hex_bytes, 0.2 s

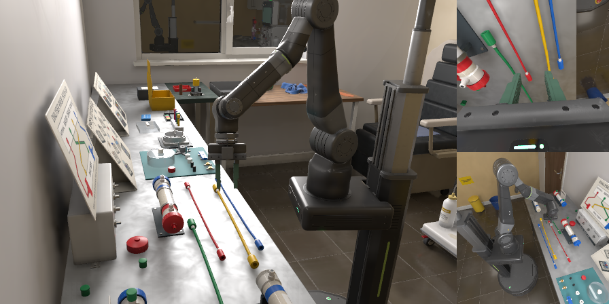R 10 506 1059, 3 95 -31, 100 -2 6, 38. Base. Camera 663, 1 36 93, 100 -3 0

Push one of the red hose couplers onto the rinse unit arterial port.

62373A9697B37E36AFA68800800800
